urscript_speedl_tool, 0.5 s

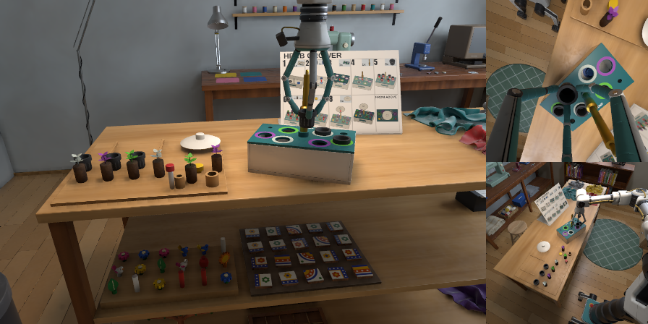R 153 230 805, 0 100 0, 7 0 100, 39, tips 0 -26 199, 23 14 199, -23 13 199. Base. Camera 408, -1 41 91, 100 2 0

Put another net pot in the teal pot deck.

speedl(in_tool([-0.043, 0.017, 0.084, 0.00, 0.00, -0.03]), a=5)
rq_move(219)
set_thumb([0.000, 0.000, 0.000])
set_index([0.000, 0.000, 0.000])
set_middle([0.000, 0.000, 0.000])
set_base([0.000, 0.000, 0.000])
